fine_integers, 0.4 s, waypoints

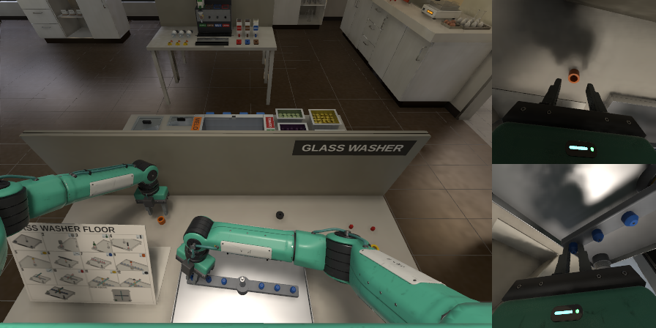R 343 172 90, -29 22 -93, -52 -85 -4, 16. L 592 352 68, -18 0 -98, 0 -100 0, 50. Base. Head 0 48. Camera 135 3 867, 67 0 -75, 0 -100 0
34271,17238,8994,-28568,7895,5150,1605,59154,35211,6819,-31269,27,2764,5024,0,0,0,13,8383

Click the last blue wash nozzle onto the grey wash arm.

34271,17219,9205,-28538,7897,5223,48,59161,35241,6711,-31275,23,2763,5024,32,-63,-3,50,8481
